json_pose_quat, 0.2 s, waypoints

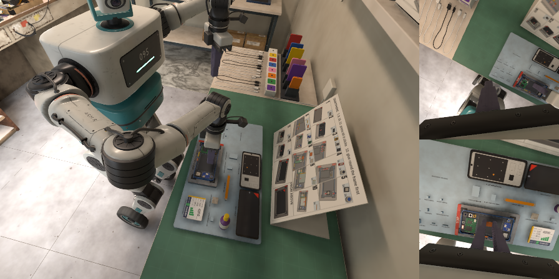R 413 -64 858, 0 -1 -100, 22 -97 1, 17. L 316 197 1042, 0 1 -100, 71 -70 0, 0. Base. Camera 530 -504 1505, -18 62 -77, 93 35 6
{"right": {"position": [0.413, -0.064, 0.858], "rotation": [0.003, 0.994, 0.112, 0.000], "gripper": 0.017}, "left": {"position": [0.316, 0.197, 1.042], "rotation": [0.003, -0.922, -0.387, -0.002], "gripper": 0.000}, "base": [0.000, 0.000, 0.000]}

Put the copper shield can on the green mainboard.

{"right": {"position": [0.397, -0.025, 0.857], "rotation": [0.003, 0.995, 0.100, 0.000], "gripper": 0.014}}
